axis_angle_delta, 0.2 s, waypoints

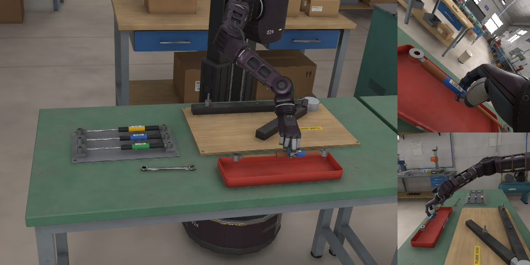R 609 -460 70, 7 -8 -99, 85 -51 10, 12, tips 13 26 104, 19 51 105, 6 51 105, -9 36 47, -18 35 43. Base. Camera 1369 -1577 843, -63 60 -48, 66 75 6

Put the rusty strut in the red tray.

position: 0.1 0.5 -1.8; rotation: 0.14 0.11 0.98 0.5; gripper: 0.1; thumb: 0.1 1.9 -0.6; index: -0.1 -1.1 -0.4; middle: -0.1 -0.8 -0.4; ring: 0.0 -0.1 -0.1; little: 0.0 0.0 0.0
base: 0.0 0.0 0.0
